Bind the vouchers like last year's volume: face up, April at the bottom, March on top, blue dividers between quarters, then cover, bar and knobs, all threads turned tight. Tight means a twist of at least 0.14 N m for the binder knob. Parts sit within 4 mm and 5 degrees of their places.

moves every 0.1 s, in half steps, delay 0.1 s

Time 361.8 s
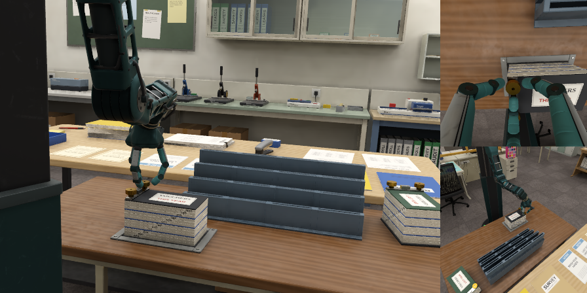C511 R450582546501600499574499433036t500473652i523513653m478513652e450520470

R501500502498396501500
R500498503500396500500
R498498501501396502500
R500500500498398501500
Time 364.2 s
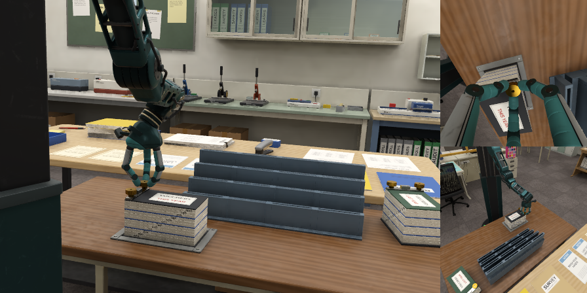C511 R450583547501600499591500541020t500481652i515509652m483510652e454507492

R499500498502604499500t500517492i479488488m518490490
R500500497502604499500
R501500494500604500500m519489489
R499500496502604499500
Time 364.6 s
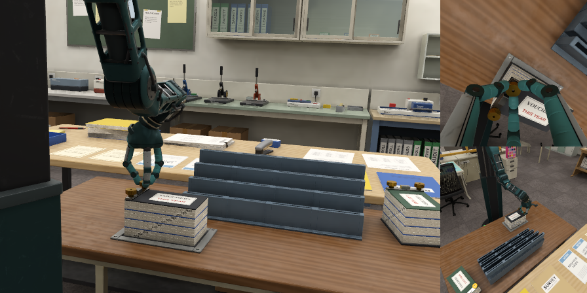C511 R450583546501600498595499467020t500482652i515509652m484510652e453516477

R500502500502604499500
R502502499502604499500i478487487m516491491
R499502496502596499500t500515492m518489489
R499500498502562499500
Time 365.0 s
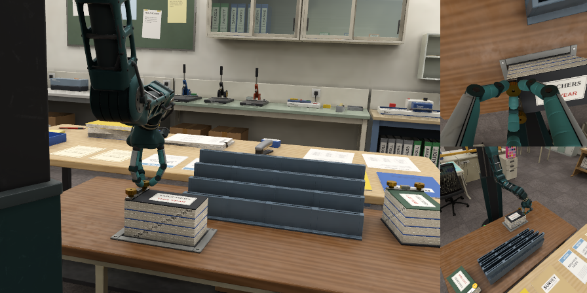C511 R450583546500600498546499411020t500482652i515509653m483510652e449521466

R498500501502524499500
hold
R502500499
hold
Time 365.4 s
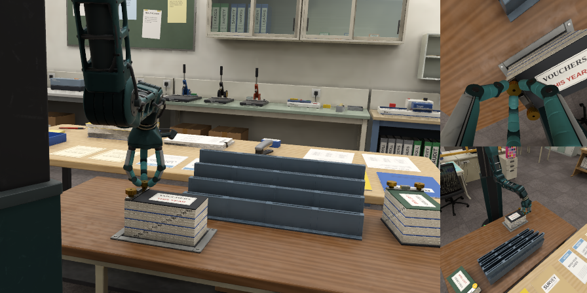C511 R450583546500600499521499402019t500482652i516509653m484509651e447522464

Ri479487487m517490491
R502500499500504500500t500508496i489493494m509495496
R502500499500508500500t500499500i499500500m501500500
Ri501500500m499500500
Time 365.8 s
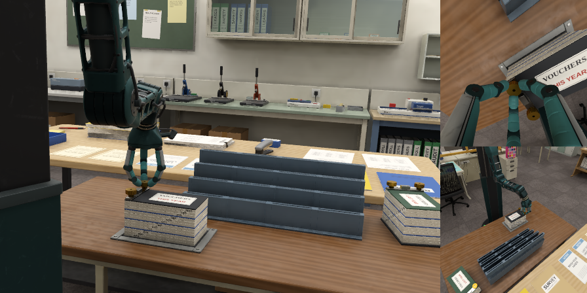C511 R450583546500600499520499402020t500482652i516509653m484509651e447522464

R502500499500504500500t500499500i501501500m499501500
R502496499t500499500i501501500m498501500
R500484500t500498500i502501500m498501500
R500472497500498500500t500492499i508505499m492505500
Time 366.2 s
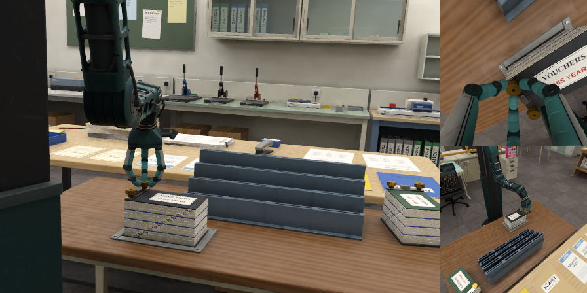C511 R450582546500600499517499401025t500479653i518510653m482510652e447522463

R499462496500492500500t500487499i511506499m489506500
R500456490500484500500t500490500m491505501
R500452487500476500500
R498448476498470501500
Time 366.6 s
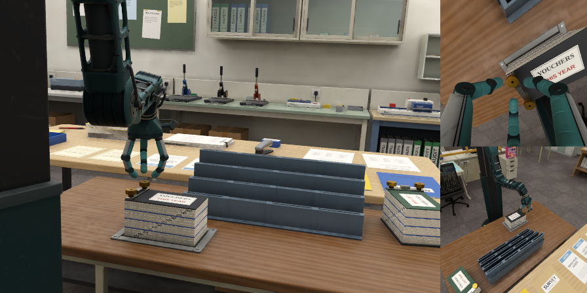C511 R450575545500600500523500403046t500468652i527515652m473515652e447522462

R497444461498468501500
R498444450498468501500
R497448446500472500500
R497456448499476498500
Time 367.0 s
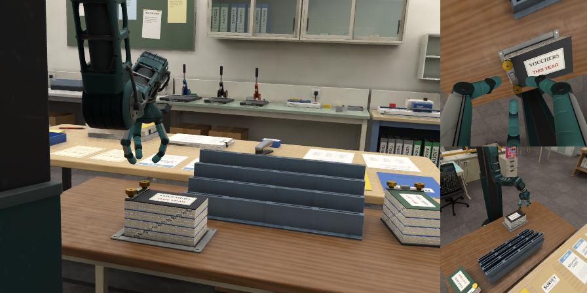C511 R449563538500600500544500410049t500467652i529517652m472516653e447523459

R499466460497482500500
R498478476498488501500
R500490490498494501500
hold
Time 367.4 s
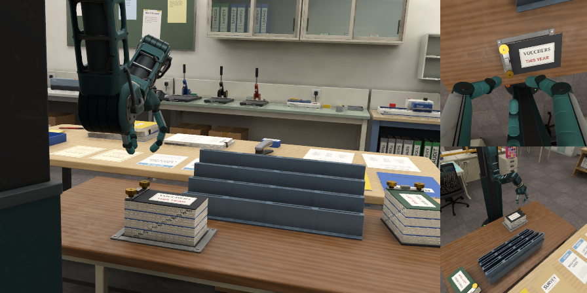C511 R449555529500600500557500418049t500467652i529517652m472516653e447524455

hold
hold
R499504506500490500500t500505500i496498500m504497500
R500508510500478500500
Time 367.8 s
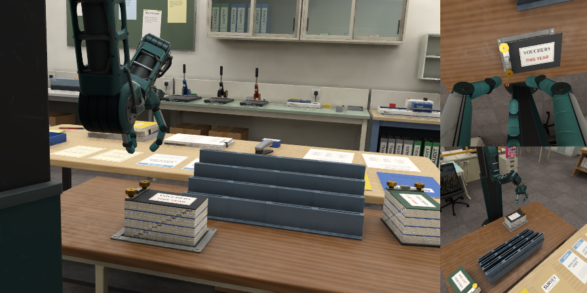C511 R449555529500600499557499418049t500467652i529517652m472516653e447524455

R500512513500470500500t500505500i496498500m505497500
R503512516501464502500t500501500i499500500m501499500
R502514519501458502500t500505499i494496498m506496498
R501514520500454500500t500502500i498499500m501499500
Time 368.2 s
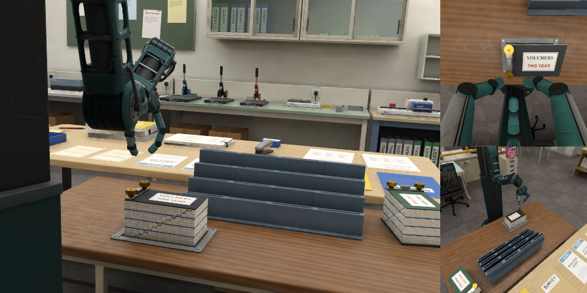C511 R449557531500600500573500432040t500472652i525515652m476514653e449523459

R501516520500452500500t500503499i495497498m505497498
R502518522500448500500t500508497i490494496m510494496
R503520523500446500500t500499501i501500501m498501501
R502520524500446500500
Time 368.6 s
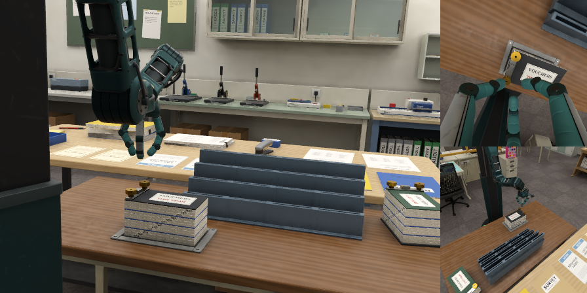C511 R449561535500600500593500462029t500476651i520511650m481511651e451521467

R502522524500446500500t500495502
R503524523500446500500m497502501
R502524522500448500500
R501526520501452502500
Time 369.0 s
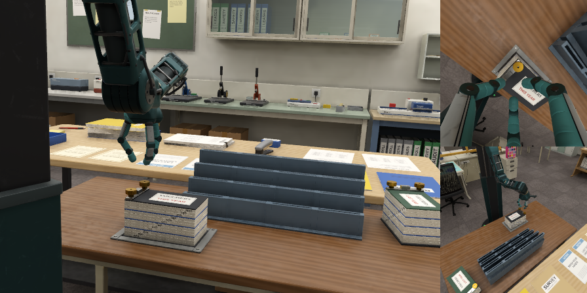C511 R450566541500600500600500502035t500474653i523513652m477513653e453516477

R502528519500456500500
R501530517500462500500
R501532514500468500500
R502532512500474500500
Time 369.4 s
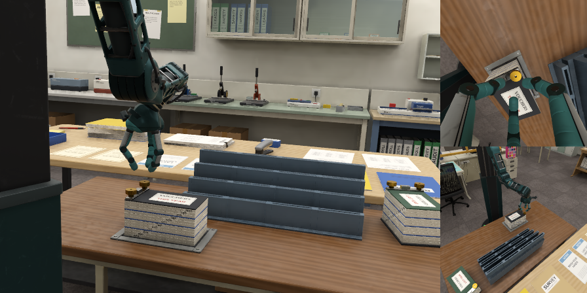C511 R450572545500600500594500534036t500474652i523513653m477513653e454511486

R501530507500486500500
R500530503
R500526497
R502520499502500499500
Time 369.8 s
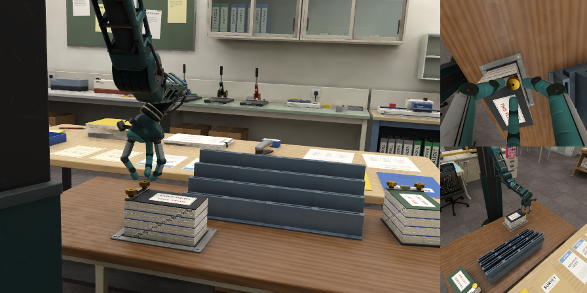C511 R450579546500600499589500545036t500474652i523513653m477513653e454508491

R500516500
R498510501
R500506500
hold
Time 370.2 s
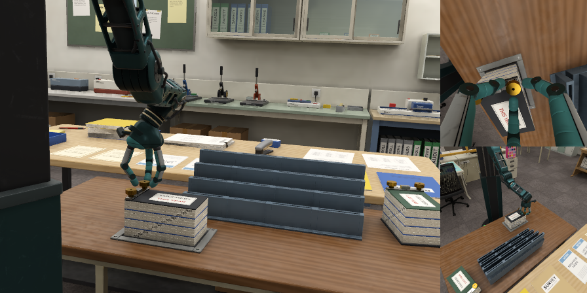C511 R450582546500600500589500545036t500474652i523513653m477513653e454507491

hold
R500498500
Rt500503500i497498500m503498500
Rt500505500i495497500m505497500
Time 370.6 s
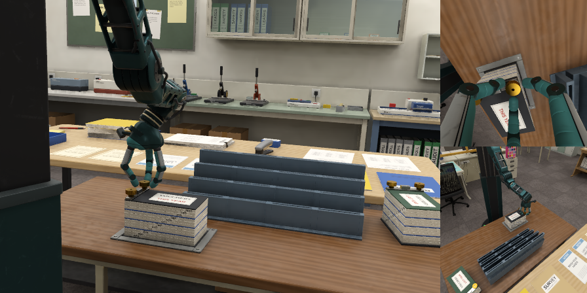C511 R450583546500600500589500545036t500474652i523513653m477513653e454507491

Rt500505500
Rt500505500i495497500m505497500
Rt500505500i495497500m505497500
Rt500500499i495497500m505497500
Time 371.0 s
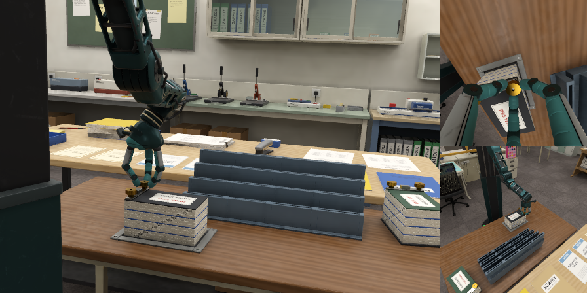C511 R450583546500600500589500545024t500479653i518510653m483510653e454507491

Rt500501499i498499499m501499499
R500500500498506501500t500510495i488493493m511493493
R499500498498514501500t500520491i478487486m521488486
R500500500500518500500t500525487i471483479m528483480
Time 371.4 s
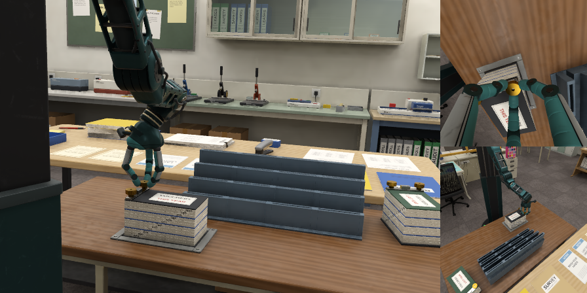C511 R450583546500600499591500542021t500480652i516509653m485509652e454507491

R500498500500520500500
R500498500500520500500
R500498500501520502500m527484481
R500498500502520499500
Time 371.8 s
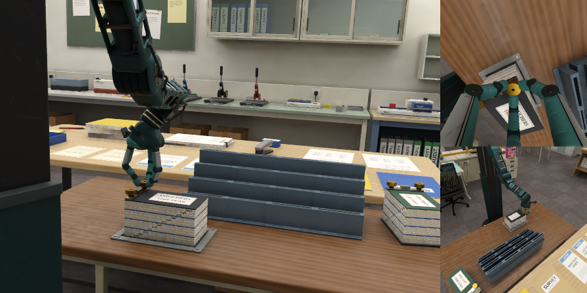C511 R450583546500600499595500530019t500481652i515509652m486508652e454509489

R498498501502520499500
R498498501500520500500
R501498502500520500500
R503500503500520500500
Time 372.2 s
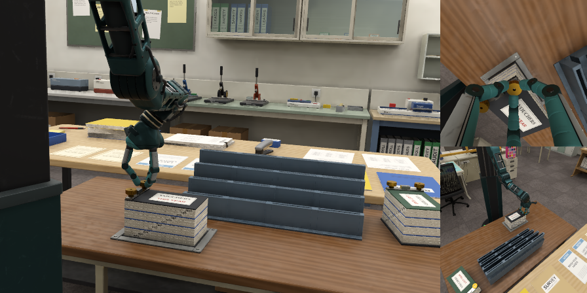C511 R450583546500600500599500516018t500482652i517510652m486508651e454511486

R503500503500520500500
R503500503500522500500
R503500503500522500500
R503500503502522499500t500521489i470482479m525486482
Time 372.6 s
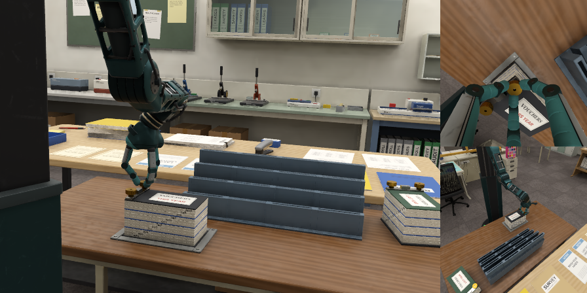C511 R450583546500600499600500503019t500482652i518510653m486508651e454513484

R504500502502520499500
R504500502500514500500
Ri471482479m528485481
hold
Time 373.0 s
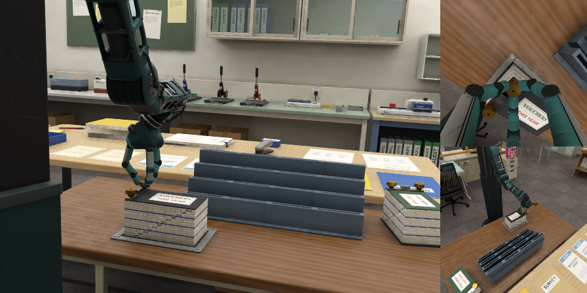C511 R450583547500600500600500492019t500483652i515509652m484509652e454514481

hold
R503500497500508500500
R503500497500516500500
R505500496500518500500
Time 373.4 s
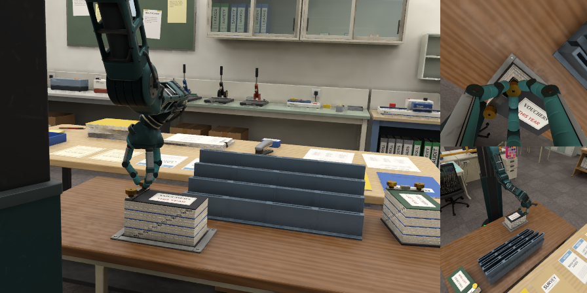C511 R450583547499600500599501489019t500483651i515509652m484509652e454514481

R503500495500518500500i472484480m530484480
Rm530484480
R502500496499506498500
hold
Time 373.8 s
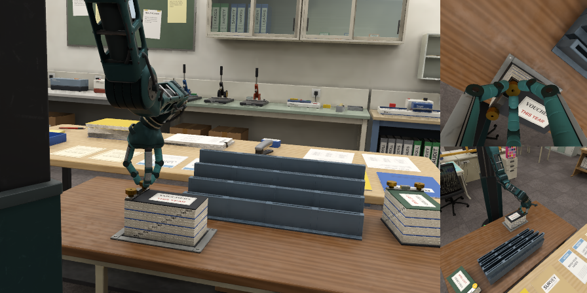C511 R450583547499600500598501480019t500482652i515509652m485509652e453515479

Rt500523487m528485480
R500500497500504500500
R500500497500516500500m528485481
R500500497500528500500
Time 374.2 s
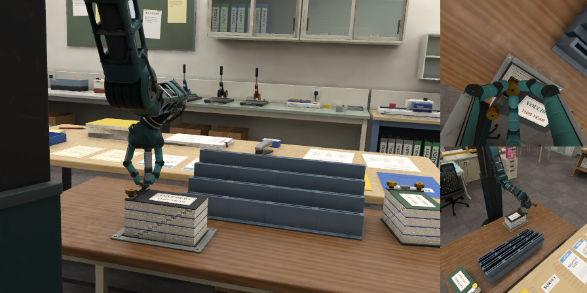C511 R450583546500600500597500477019t500481652i515508652m485509652e453515479

R499500498500534500500
R498500501500534500500
R500500500500500500500i474485481m526486482
hold
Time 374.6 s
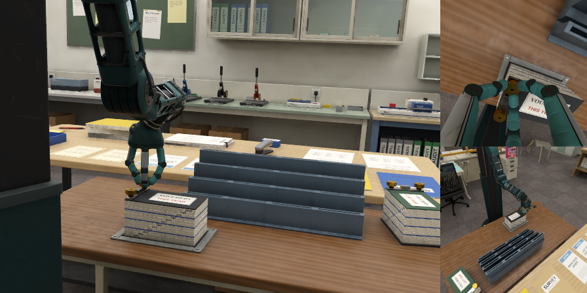C511 R450583546499600500590500457018t500479653i514508652m486508651e452517475

R498500501
hold
hold
Rt500524487i476485483m523486484
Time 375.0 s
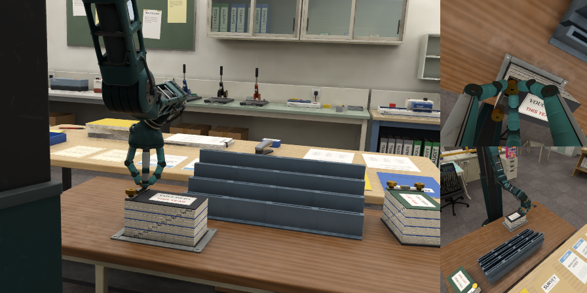C511 R450583546499600500593501463018t500479653i514508651m487508651e453517476

R498500501500504500500t500512495i488492493m512493493
R498500501500508500500t500499500i499500500m501500500
Ri501500500m499500500
Rt500499500i501501500m499501500
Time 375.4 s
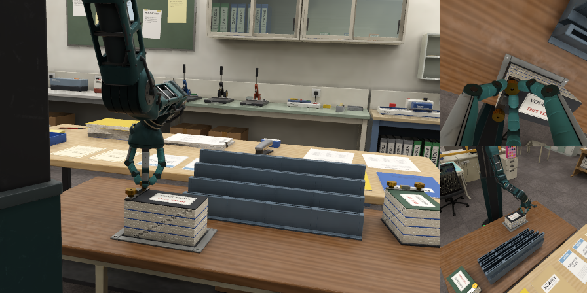C511 R450583546499600500592501460021t500478653i515509652m485508652e453517475

R496498501t500499500i501501500m499501500
R496496501t500497499i502501499m498501499
R498486501t500495500i506503500m494504500
R500476500t500497500i507504500m493504500
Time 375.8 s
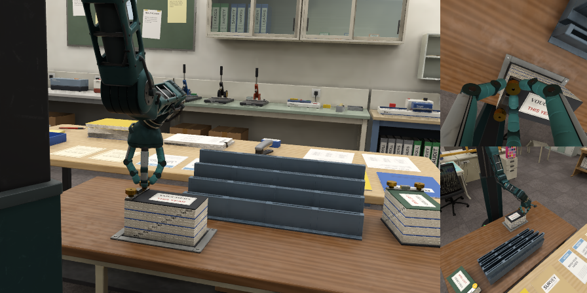C511 R450582546499600500592501460027t500475653i518510652m483510652e452517475

R498476494500496500500t500499500i505503501
R497482487500490500500m498501501
R496488483500484500500
R494494479499482498500
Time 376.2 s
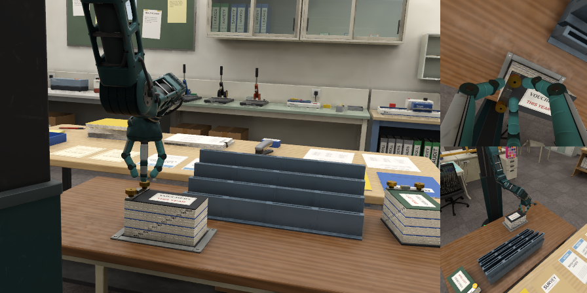C511 R449577544499600500594501465037t500473653i523513652m477513653e452518474

R493496475499480498500i499500500
R493496475500478500500
R492496473500476500500
R492496471500478500500
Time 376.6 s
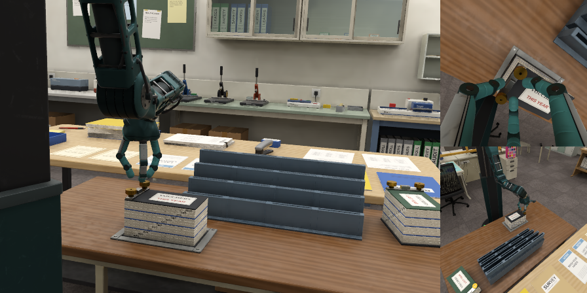C511 R448576539500600500598500480036t500474653i523513653m477513653e451519471

R490500462500486500500
R488506453
R486510454
R490510462
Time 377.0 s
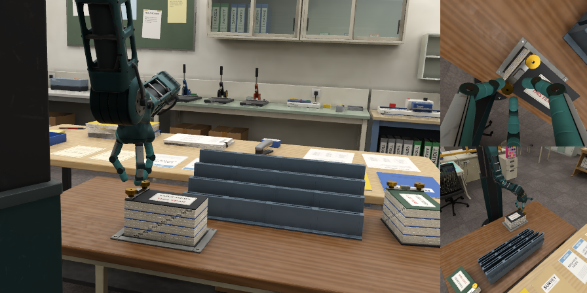C511 R445577531500600500599500488036t500474653i523513652m477513653e450521465

R495516478
R499524493
R501524502
R500520503
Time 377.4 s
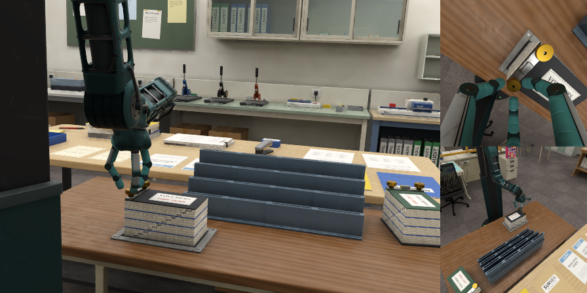C511 R444581527500600500599500488036t500474653i523513652m477513653e449523460

R500512500
hold
hold
hold
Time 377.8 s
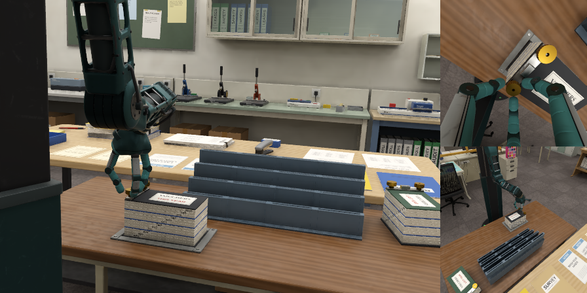C511 R444583527500600500599500488035t500474653i522513652m477513653e449523460

Rt500503500i498499500m503498500
Rt500505500i496498500m505497500
Rt500505500m505497499
Rt500505500i496498500m505497499
Rt500505500i496498500m505497500
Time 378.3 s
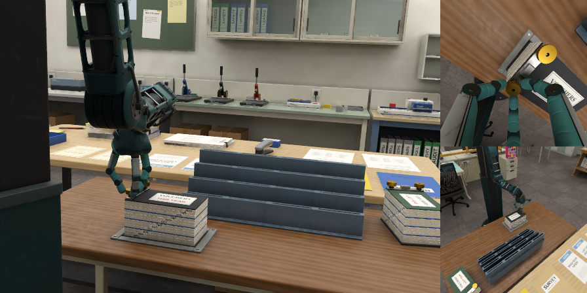C511 R444583527500600500599500488028t500478653i519511652m481511653e449523460

Rt500501500i496498500
Rt500501499i499499499m501500499
Rt500510495i488493494m511494493
Rt500519491i478487487m521488486
Rt500524487i472484480m528484480
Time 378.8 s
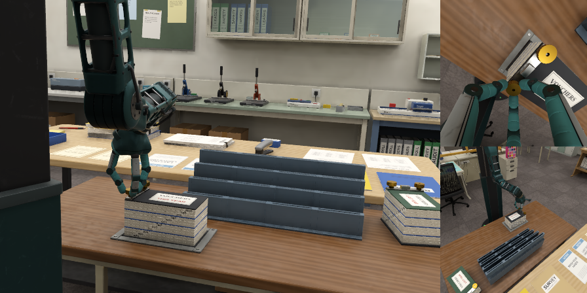C511 R444583527500600500599500488022t500480652i517510652m484509652e449523460

hold
Rm526485482
Rt500522488
hold
R501498502500502500500
R501498502500514500500
R501498502500528500500
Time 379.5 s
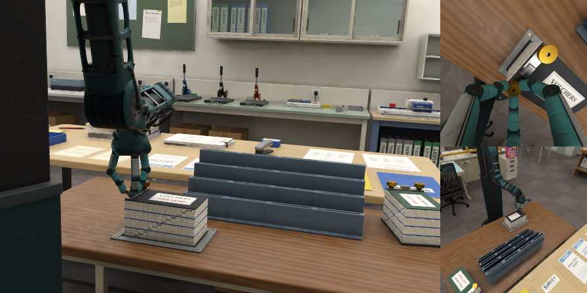C511 R444583527500600500599500487019t500482652i516509652m486508651e449523460

R501498502500534500500
R501498502500534500500
R503498500500528500500
R502500499500490500500
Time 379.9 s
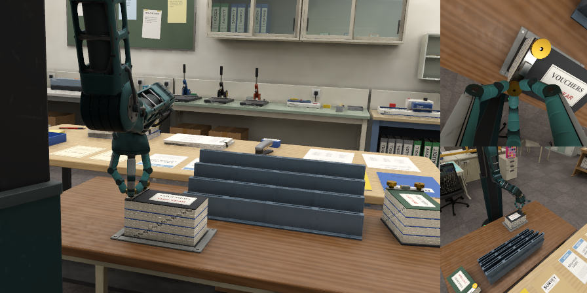C511 R444583527500600500594500467019t500482652i517510652m486508651e448523456

hold
hold
hold
hold
R502500499500504500500t500513494i482490490m517490490
